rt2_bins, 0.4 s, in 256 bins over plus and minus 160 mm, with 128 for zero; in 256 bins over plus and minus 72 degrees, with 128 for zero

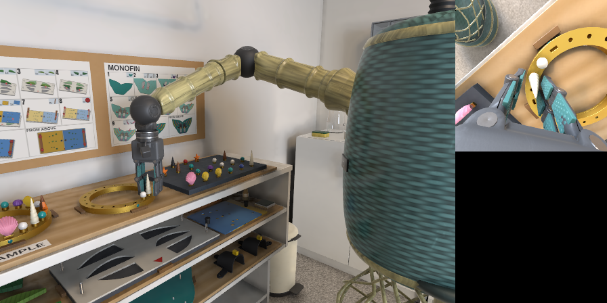R 726 -112 869, 0 0 -100, 100 9 0, 33. Base. Camera 332 661 1162, 19 -96 -21, -98 -20 0

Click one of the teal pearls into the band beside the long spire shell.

0 127 126 164 128 128 128 179 128 128 128
